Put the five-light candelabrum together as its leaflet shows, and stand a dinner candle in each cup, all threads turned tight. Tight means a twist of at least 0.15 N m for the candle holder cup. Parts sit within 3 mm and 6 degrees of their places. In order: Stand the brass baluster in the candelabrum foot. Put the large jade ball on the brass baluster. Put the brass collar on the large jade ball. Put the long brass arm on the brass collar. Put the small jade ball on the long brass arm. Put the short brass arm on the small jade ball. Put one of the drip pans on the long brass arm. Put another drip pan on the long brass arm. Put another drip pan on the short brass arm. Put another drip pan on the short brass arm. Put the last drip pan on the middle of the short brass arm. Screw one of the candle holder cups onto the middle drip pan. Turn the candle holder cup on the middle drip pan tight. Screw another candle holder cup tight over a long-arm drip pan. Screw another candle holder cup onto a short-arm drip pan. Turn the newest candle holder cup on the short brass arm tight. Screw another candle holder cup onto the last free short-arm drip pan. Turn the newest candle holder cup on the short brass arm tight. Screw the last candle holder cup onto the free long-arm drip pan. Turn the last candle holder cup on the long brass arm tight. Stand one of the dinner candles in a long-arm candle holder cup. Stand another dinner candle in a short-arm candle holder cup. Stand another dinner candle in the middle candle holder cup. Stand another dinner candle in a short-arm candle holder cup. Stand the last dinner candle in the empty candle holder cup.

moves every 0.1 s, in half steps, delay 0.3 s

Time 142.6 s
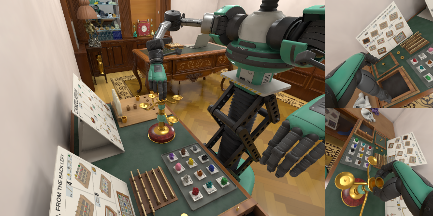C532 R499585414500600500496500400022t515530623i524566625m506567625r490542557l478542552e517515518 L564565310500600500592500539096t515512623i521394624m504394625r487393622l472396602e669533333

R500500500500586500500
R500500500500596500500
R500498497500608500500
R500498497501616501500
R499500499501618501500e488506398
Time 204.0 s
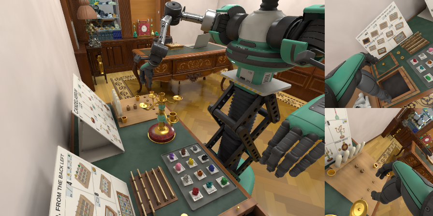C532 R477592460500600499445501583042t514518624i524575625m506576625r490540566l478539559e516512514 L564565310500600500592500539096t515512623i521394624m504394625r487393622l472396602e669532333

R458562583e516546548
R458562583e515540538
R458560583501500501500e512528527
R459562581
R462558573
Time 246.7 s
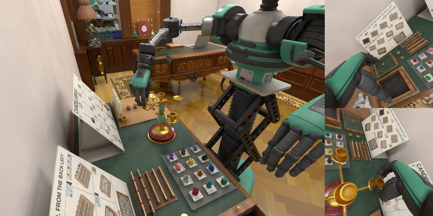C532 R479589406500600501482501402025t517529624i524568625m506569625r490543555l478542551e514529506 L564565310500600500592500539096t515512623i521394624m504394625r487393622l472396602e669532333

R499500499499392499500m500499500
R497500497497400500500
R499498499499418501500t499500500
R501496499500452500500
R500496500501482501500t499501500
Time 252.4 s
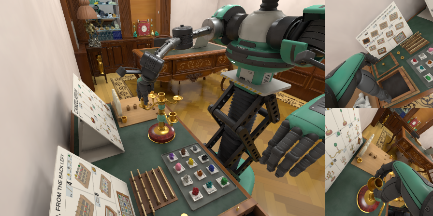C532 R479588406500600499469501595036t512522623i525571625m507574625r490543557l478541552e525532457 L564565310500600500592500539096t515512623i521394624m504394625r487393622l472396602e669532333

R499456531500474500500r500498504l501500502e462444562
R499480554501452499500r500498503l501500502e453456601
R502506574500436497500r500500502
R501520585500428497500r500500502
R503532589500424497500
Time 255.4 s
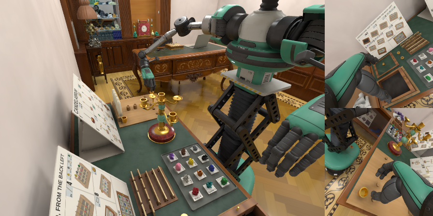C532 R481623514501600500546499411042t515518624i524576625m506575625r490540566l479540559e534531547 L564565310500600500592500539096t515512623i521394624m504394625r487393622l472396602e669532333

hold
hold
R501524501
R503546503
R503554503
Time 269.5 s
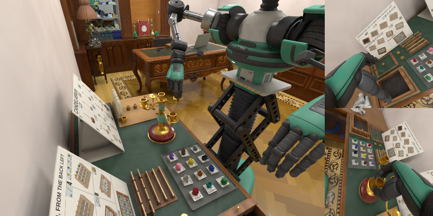C532 R519588422501600500471500404021t515530624i524566625m506567625r490542557l479540552e521507524 L564565310500600500592500539096t515512623i521394624m504394625r487393622l472396602e669532333

R500498497501610501500
R500498497501618501500e472510388
R499498499500620500500
R499498499501620501500e486516385
R499500499501618501500
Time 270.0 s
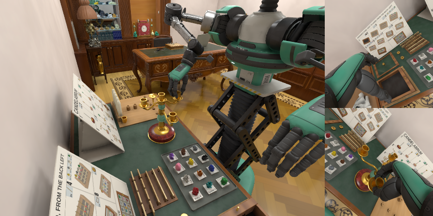C532 R519588422501600500408501460021t515529624i524565625m506566625r490543556l478541551e515511509 L564565310500600500592500539096t515512623i521394624m504394625r487393622l472396602e669533333

R500500500501618501500e505510401
R500498500503604500500e513480415
R500498500503562500500
R501498501501524501500e506484480
hold
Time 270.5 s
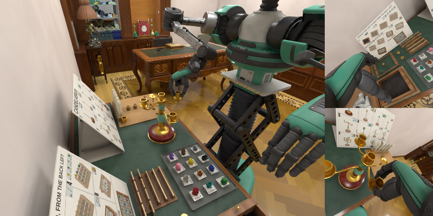C532 R519589421501600499417501556021t515529624i524565625m506566625r490543556l478541551e515514483 L564566310500600500592500539096t515512623i521394624m504394625r487393622l472396602e669533333

R501498501
R500498500500496500500t500507498i499497499m500496498
R500498500499484499500t500502500i500499500m500499500
R501498501499464499500t500499500i500501500m500501500
R500498503500430500500t500498500i500501500m500502500
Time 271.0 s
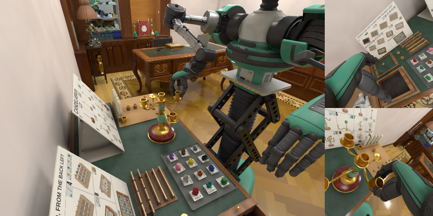C532 R519588421500600500424500564022t515529624i524565625m506566625r490543556l478541551e516512480 L564565310500600500592500539096t515512623i521394624m504394625r487393622l472396602e669532333

R500498503500400500500i500501500e499466565
R501498501500386500500
R501498501499382499500
R500500503499382499500e512484613
R500500503499382499500
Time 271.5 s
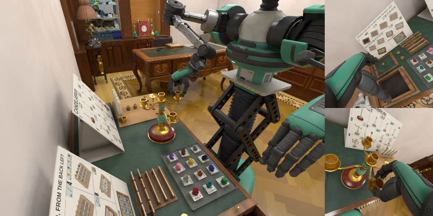C532 R519588421501600500400501505026t515526624i524567625m506569625r490543556l478541551e515506493 L564565310500600500592500539096t515512623i521394624m504394625r487393622l472396602e669532333

R501498501499380499500e526488602
R501498501499388499500r500499501l500499501
R499498501497414500500e520480544
R499498501497436500500e515466510
R500500500499448499500r500500501
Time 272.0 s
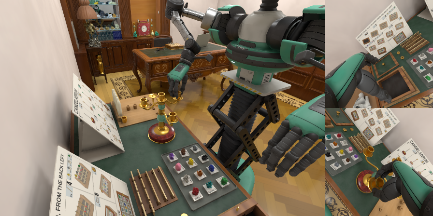C532 R519588422501600501444501417026t515527624i524567625m506569625r490542556l478541551e520503518 L564565310500600500592500539096t515512623i521394624m504394625r487393622l472396602e669532333

R499500501499450499500
R497500500500452500500e503486492
R496498499499452501500l501500501e493530513
R499500499500450500500r500500502e484572529
R499498501500450500500l500500501e485582531
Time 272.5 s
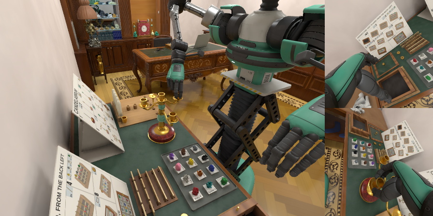C532 R519588422500600500490500401026t515527624i524568625m506569625r490542558l478540552e522495517 L564565310500600500592500539096t515512623i521394624m504394625r487393622l472396602e669532333

R499500501500450500500t499500500r500500501l500500501e487580518
R499500501500432500500e487584501
R500500500500408500500
R500500500499392499500
R499500499499384499500e476530418
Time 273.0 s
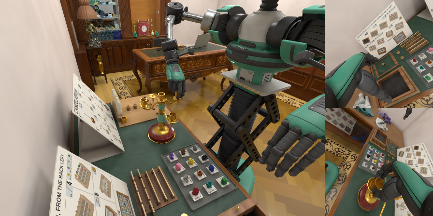C532 R518588422499600500535500406027t515526624i524568625m506569625r490542559l478540553e519514522 L564565310500600500592500539096t515512623i521394624m504394625r487393622l472396602e669532333

R499500499500382500500r500500502l500500502
R499500499500380500500i500501500r500498503e485510392
R500500500501382501500r500498503l500500502
R500500500501382501500t500499500r500499503l500500502e500490394
R500500500501410501500
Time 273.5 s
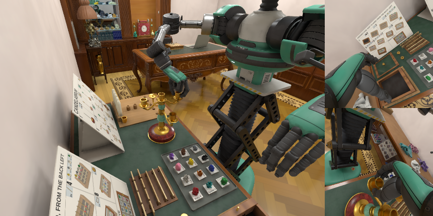C532 R518588422500600499598500478027t515526624i524568625m506569625r490541561l478540555e513523502 L564565310500600500592500539096t515512623i521394624m504394625r487393622l472396602e669532333

R500500500501454501500r500500502l500500502
Rr500500502
R497500503l501500501
R497500503501500501500l501499502
Rr500500501
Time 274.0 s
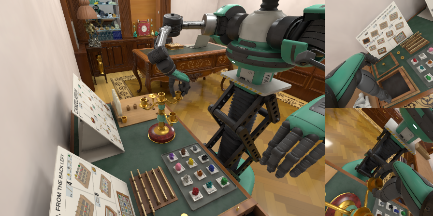C532 R519588421501600499592500538029t514525624i524568625m506569625r490540565l478540558e514522487 L564565310500600500592500539096t515512623i521394624m504394625r487393622l472396602e669532333

R500500500501508501500t501501500i500499500m500499500
R499498501501520501500t501504500i500498500m500498500r500501500
R497500503500548500500t500502500m500498500e497496537
R497500503500584500500t500501500
R500500503500608500500t501505499i499497499m500497499r500500499l500500499e500496592
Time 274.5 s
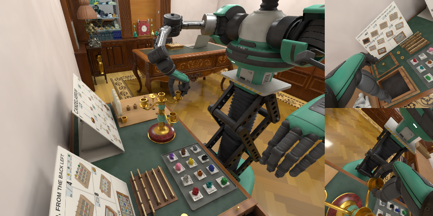C532 R518588422500600500595500533026t515526624i524568625m506568625r490540566l479539560e514522488 L564565310500600500592500539096t515512623i521394624m504394625r487393622l472396602e669532333

R500498503499618501500t501510498i499495499m500494498r500500497l500500497
R500498503499620501500t501511498i499495499m500494498l501500497e515482605
R501498501499620501500i499494499m500493498r500500497
R500498500497612500500m500492498r500500497l501501498e525468587
R500498500497602500500t501509497i499493498l500500498e524456560 Le500508500
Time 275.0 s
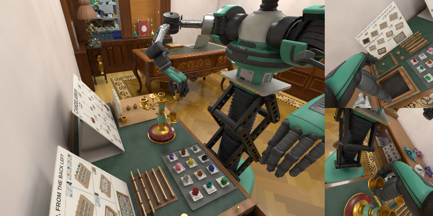C532 R518588422499600500585501448022t515530624i524566625m506568625r490541563l479539557e515520510 L564565310500600500592500539096t515512623i521394624m504394625r487393622l472396602e669532333

R500500500500592500500r500500497l500500498
R500498500500580500500t500508498i499494499m500494498l500500498e518434516
R500500503499568501500r500501497l500501498
R500498503499560501500t500510498l500501498e511456500
R501500501500558500500t500509497i499494498r499501498l500501498e503502509
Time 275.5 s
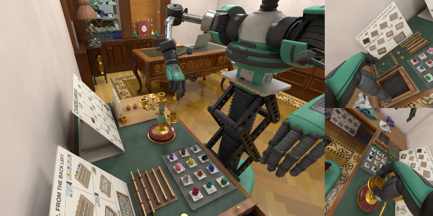C532 R518588422500600500516500401022t515529624i524566625m506567626r490540560l479540554e520508523 L564565310500600500592500539096t515512623i521394624m504394625r487393622l472396602e669533333

R501500501501568499500t500508498r499501498e495546515
R500500500500578500500t501506498i499496499m500495498l500501499e490568510
R500498500500590503500t502507498m500494498r500501499e485562490 Le500504500
R500498500500602503500t501509498i499495499m500493498r500501499
R499498499501614501500i499493498
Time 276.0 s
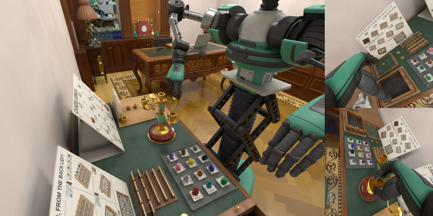C532 R519588422501600500460500408022t515530624i524566625m506567626r490542556l478541551e520510525 L564565310500600500592500539096t515512623i521394624m504394625r487393622l472396602e669532333

R499500499500618500500m500493497e471514392
R499498499501618501500i499494498
R500498500501618501500i499495499m500495498e487516380
R500500500501618501500t500509497i499496499e496504384
R500500500503618500500e508470390
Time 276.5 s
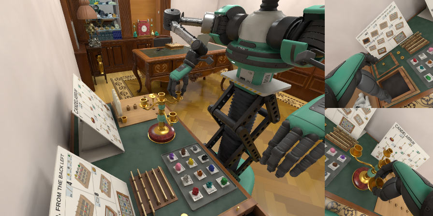C532 R519588422501600499402501480022t516529624i524565625m506566625r490543556l478542551e514518505 L564565310500600500592500539096t515512623i521394624m504394625r487393622l472396602e669532333

R500498500503604500500e516450407
R501498501501564501500t500510497
R501498501i499495499
Rm499494498
hold
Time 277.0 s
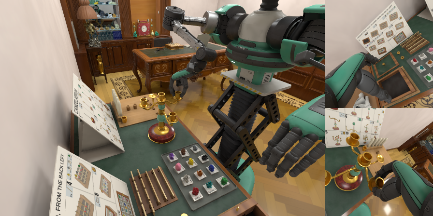C532 R519588421501600500423501564022t515529624i524566625m506567625r490543556l478542551e515513481 L564565310500600500592500539096t515512623i521394624m504394625r487393622l472396602e669531333

R500498503500496500500t501507499i500496499m500496499
R500498503500486500500t500502500i500499500m501499500
R500496503500466500500t500499500i500501500m501501500e497480520
R500498503500430500500i500502500m500502500
R500498503499400499500
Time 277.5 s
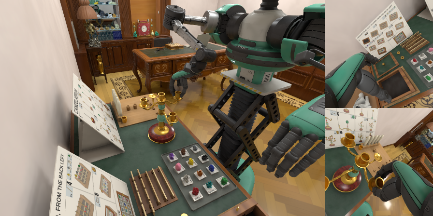C532 R519588421501600500421501562023t516528624i524566625m506567626r490543556l478542551e515513482 L564565310500600500592500539096t515512623i521394624m504394625r487393622l472396602e669532333

R500498503499384499500t499500500e501468591
R500498503499382499500
R501498501500382500500e512480611
R501498501497382500500t499501499
R501498501497384500500t500501499e526490602
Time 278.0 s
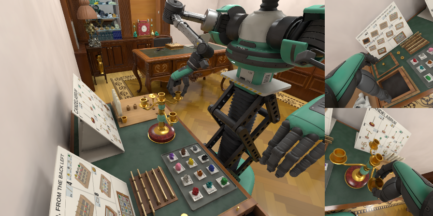C532 R519588422501600500401501484027t515526624i524567625m506568626r490543556l478542551e515506499 L564565310500600500592500539096t515512623i521394624m504394625r487393622l472396602e669532333

R500500503499392499500
R499500501499414499500
R499498499497434500500i499499500e515468513
R500498500499446499500
R499498501499450499500
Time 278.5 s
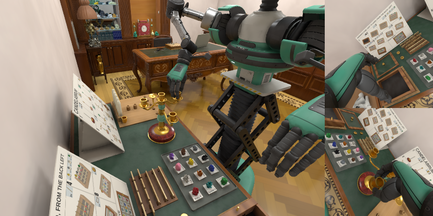C532 R519588422500600501454501411026t515528623i524568626m506569626r490543556l478542551e520502520 L564565310500600500592500539096t515512623i521394624m504394625r487393622l472396602e669533333

R497498500499452499500e503486492
R497500500499452501500e493530513
R499500499500450500500e484570524
R499500501500448500500e485580528
R499500501500448500500e487578515
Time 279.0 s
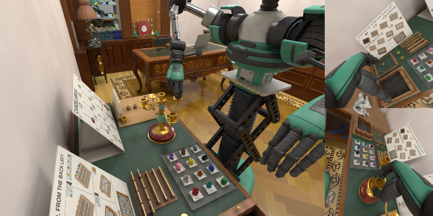C532 R518588422500600499497499400026t515527623i523568626m506569626r490543556l478542551e522498519 L564565310500600500592500539096t515512623i521394624m504394625r487393622l472396602e669532333

R499500501500432500500e486582500 Le500502500
R499500501500408500500
R499500501499390499500
R499500499499384499500i501499499
R499500499500382500500e479516401
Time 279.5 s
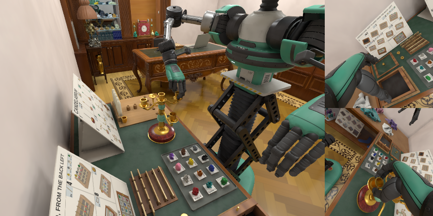C532 R518588422500600500551500414026t515527623i523568626m506569626r490543556l478542551e518517520 L564565310500600500592500539096t515512623i521394624m504394625r487393622l472396602e669532333

R500500500500382500500
R500500500500382500500e492502391
R500502500501382501500e500494397
R497500500501410501500
R500498500501454501500
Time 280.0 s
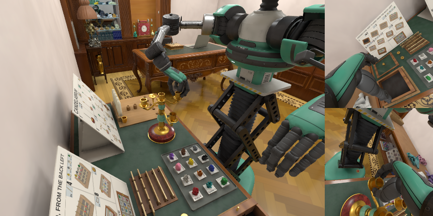C532 R518588422501600498600499498026t515527623i524568625m506569626r490543556l478542551e513523497 L564565310500600500592500539096t515512623i521394624m504394625r487393622l472396602e669532333

R500500503i499500501
Re500490497
hold
hold
R500500500501502501500t500498501i500498499m500499499r500499502l500499502
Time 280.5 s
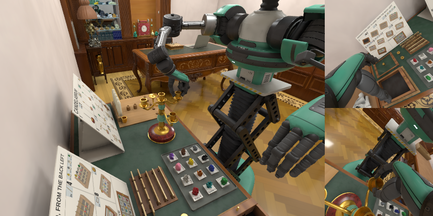C532 R518588422500600499592500538026t515527623i524568626m506569626r490543556l478542551e514522487 L564565310500600500592500539096t515512623i521394624m504394625r487393622l472396602e669532333

R500500500500512500500t500501502i500497500m500496500r500498510l501497509
R501500499500528500500t500502501r500498510
R500500500500562500500t500501500i500499500m500499500l501499505
R499500501500594500500t501505498i500497499m500498498r500500501l500501500e497500578
R499498501500614500500t501508497i499495498m500497497r500500497l501500497
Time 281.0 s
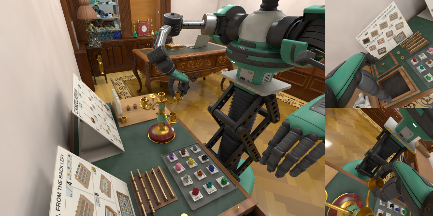C532 R518588422500600499595500530025t515527625i524566626m506567626r490540564l479539558e514521489 L564565310500600500592500539096t515512623i521394624m504394625r487393622l472396602e669532333

R499498501499618501500t501508498m500495498l501500497e509488605
R500498503499618501500t501508498i499495498r500500497l501500497
R501496501499616501500r500500497l501500498e524472597
R501496501497608500500m500494498l500500498
R500498500497600500500r500500497l500500498e523448553 Le500500500
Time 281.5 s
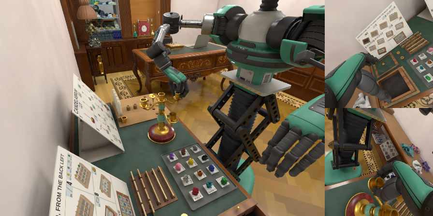C532 R518588422499600500581501442022t515529623i524566625m506567625r490540563l479539556e515520511 L564565310500600500592500539096t515512623i521394624m504394625r487393622l472396602e669533333

R500498500500588500500l500500498
R501496501500574500500r500501497l500501498e517430509
R501498501500564500500i499494499l500501498e513448502
R501498501500562500500e507482504
R503498500500566500500t501507499i499495499m500495499r500501499l500501499e500526514
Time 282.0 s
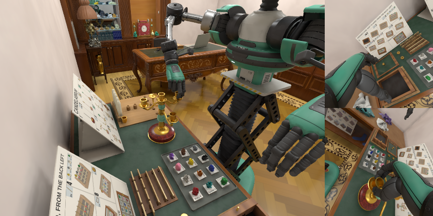C532 R518588422500600500512500401022t515529623i524566625m506567625r490540559l479540553e520507523 L564565310500600500592500539096t515512623i521394624m504394625r487393622l472396602e669533333

R503498500500574500500e494556517
R501498501499580501500t501508498l500501499e489572505 Le500494500
R500498500501594501500t502508498m499494498r499501499
R500496500501608501500
R500498497501616501500i499494498r500501499
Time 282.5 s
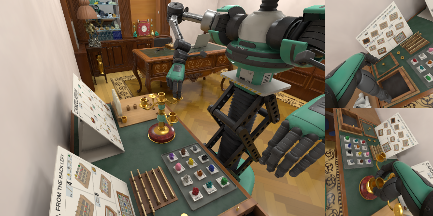C532 R519588422501600500455500411022t514529624i524565625m507567625r490542557l478541551e520514525 L564566310500600500592500539096t515512623i521394624m504394625r487393622l472396602e669533333

R500498497500618503500t501510498i499491498m500492498e471514389
R500498500501618501500e481508377
R500498500501618501500m500493498e491512381
R501498499503618500500t501509497i499495498m500495498e501494385
R501498499503614500500t500507498i499496499m500497499e510462393
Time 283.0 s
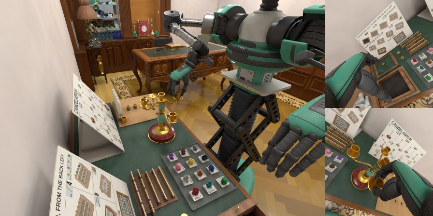C532 R519588422501600499401501488021t515529624i524564625m506565625r490543556l478542551e514519503 L564565310500600500592500539096t515512623i521394624m504394625r487393622l472396602e669532333

R503498500503580500500t500504499i499497499m500498499l500500501e511460428
Rt501505499m500497499r500500501
R501498501500508500500t501506499i499495499m500496498l501500501
Rm500495498
hold
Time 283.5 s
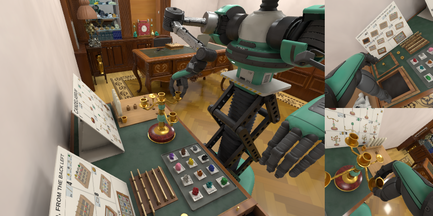C532 R519588421501600500420501560022t514529624i524565625m506567626r490543556l478542551e515515482 L564565310500600500592500539096t515512623i521394624m504394625r487393622l472396602e669532333

R501498501500498500500t501506499i499496499m500496499
R500498500500490500500t500502500i499498500m500499500
R499498501500476500500t500499500i500501500m500501500
R500498503500444500500t500499500m500501500e498480532
R500500503499412499500t500498500i500502500m500502500
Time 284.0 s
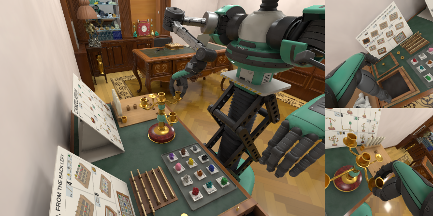C532 R519588421500600500419501559022t515528624i524565626m506566626r490543557l479542552e515515483 L564565310500600500592500539096t515512623i521394624m504394625r487393622l472396602e669532333

R500500503499390499500i500502500m500502500e501464585
R500498503500384500500m500501500
R501496501500384500500
R501500501499384499500e519490612
R501498501499386499500i500501500r500499502l500499502
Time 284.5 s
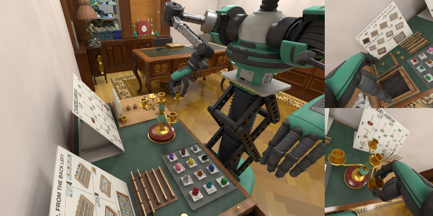C532 R519588422501600500401501488028t515525625i524568626m506569626r490543557l479542552e515508499 L564565310500600500592500539096t515512623i521394624m504394625r487393622l472396602e669532333

R501500501499388499500r500497504l501498503e527486583
R501500501499404499500r500498506l500498505
R497498500497426500500i499500500r500499505e517466520
R497498500497442500500l500500503
R497498500499448499500
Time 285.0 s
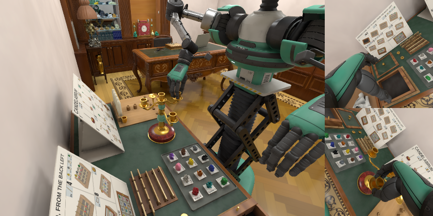C532 R519588422500600501453501412028t515525625i524569626m506569626r490540561l479540555e520505520 L564565310500600500592500539096t515512623i521394624m504394625r487393622l472396602e669532333

R497500500499448499500r500500501l500500502e501494499
R497498500500446500500r500500502e493538513
R499500499500444500500e487570521
R499500501500444500500e487578515
R499500501500440500500e487580507 Le500500500
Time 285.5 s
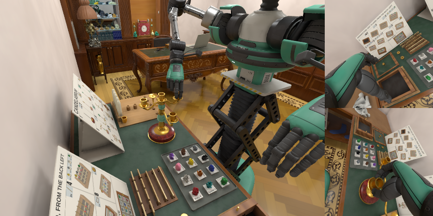C532 R518588422500600500499500400028t515525625i523569626m506569626r490540565l478539559e521502521 L564565310500600500592500539096t515512623i521394624m504394625r487393622l472396602e669532333

R499498501500418500500e485580487
R499500501500396500500
R499500499499384499500
R500500497499382499500e476520403
R500500497500382500500
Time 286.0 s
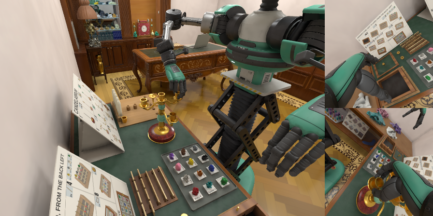C532 R518588422499600500560501420028t515525625i523569626m506569626r490540566l478539559e517521519 L564565310500600500592500539096t515512623i521394624m504394625r487393622l472396602e669532333

R500500500500384500500e489502394
R500500500501384501500e496494392
R500500500501394501500e502488404
R500500500501432501500
hold
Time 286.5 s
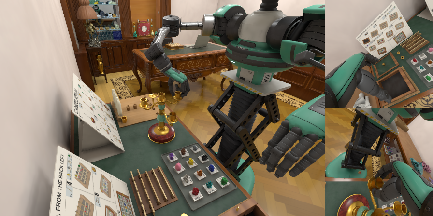C532 R518588422501600498600499509028t515525625i523569626m506569626r490540566l478539559e513524494 L564565310500600500592500539096t515512623i521394624m504394625r487393622l472396602e669532333

R497500503
R497500503501500501500
hold
hold
R500500500501512501500t500503500i500496500m500496500
